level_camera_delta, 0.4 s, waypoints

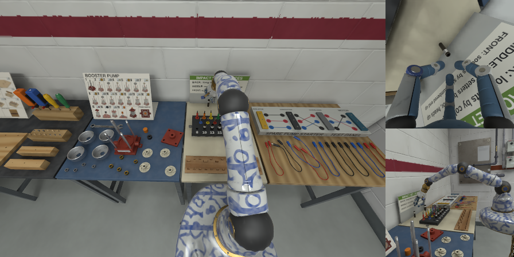R 124 601 777, -7 84 53, -13 -54 83, 24, tips 0 -20 146, 17 10 146, -18 10 147. Base. Camera 727, 0 78 63, 100 0 0

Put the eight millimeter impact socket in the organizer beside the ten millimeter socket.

R493535529507511502499t500500500i500500501m500500500 B500500500
